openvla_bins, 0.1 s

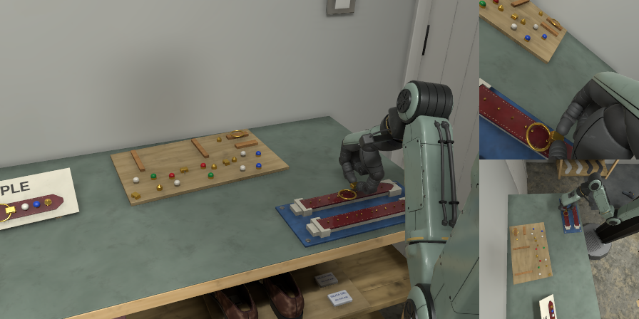R 248 58 961, 1 88 48, -34 -45 83, 1, tips 22 41 129, 24 69 130, 8 52 85, -13 49 75. Base. Camera 1393, -1 -88 -48

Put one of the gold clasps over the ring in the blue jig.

128 128 128 128 129 129 0 128 128 128 128 128 128 128 128 128 128 128 128 128 128 128
